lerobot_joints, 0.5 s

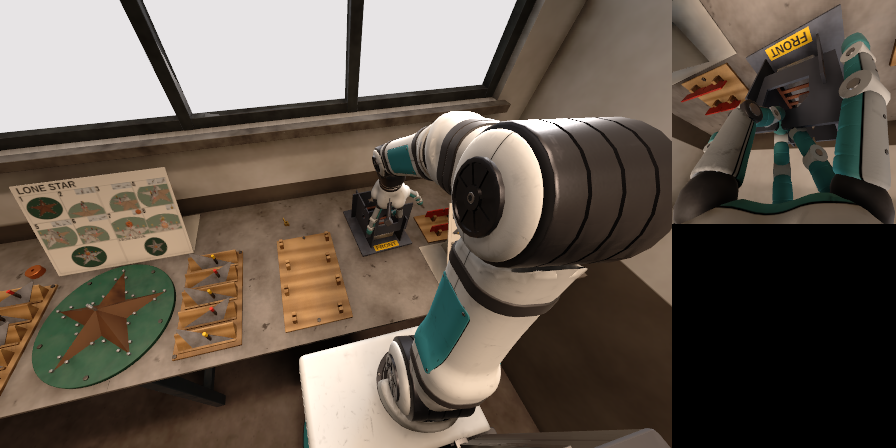R joints 9 2 124 -18 39 -10, 513 -125 177, 23 -24 -94, 95 25 17, 0, tips 0 -11 145, 93 -31 144, 4 3 149, -6 1 149, -89 -29 145. Torso joints 628. Base. Camera 17 169 750, 63 -15 -76, -23 -97 0
{"j1.pos": 9.5, "j2.pos": 2.3, "j3.pos": 124.4, "j4.pos": -18.2, "j5.pos": 39.0, "j6.pos": -9.7, "grip.pos": 0, "thumb_x.pos": 0.0, "thumb_y.pos": -11.5, "thumb_z.pos": 144.8, "index_x.pos": 93.1, "index_y.pos": -30.5, "index_z.pos": 143.8, "middle_x.pos": 4.5, "middle_y.pos": 2.6, "middle_z.pos": 149.2, "ring_x.pos": -6.1, "ring_y.pos": 1.3, "ring_z.pos": 148.6, "little_x.pos": -89.5, "little_y.pos": -28.9, "little_z.pos": 144.7, "t1.pos": 627.5, "forward.pos": 0.0, "left.pos": 0.0, "turn_left.pos": 0.0}

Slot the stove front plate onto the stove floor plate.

{"j1.pos": 9.5, "j2.pos": 4.0, "j3.pos": 125.4, "j4.pos": -19.0, "j5.pos": 36.6, "j6.pos": -8.5, "grip.pos": 11, "thumb_x.pos": 0.0, "thumb_y.pos": 6.9, "thumb_z.pos": 132.5, "index_x.pos": 92.8, "index_y.pos": -30.5, "index_z.pos": 144.0, "middle_x.pos": -13.2, "middle_y.pos": -18.2, "middle_z.pos": 131.2, "ring_x.pos": 12.1, "ring_y.pos": -17.4, "ring_z.pos": 130.3, "little_x.pos": -89.1, "little_y.pos": -28.8, "little_z.pos": 144.9, "t1.pos": 627.6, "forward.pos": 0.0, "left.pos": 0.0, "turn_left.pos": 0.0}
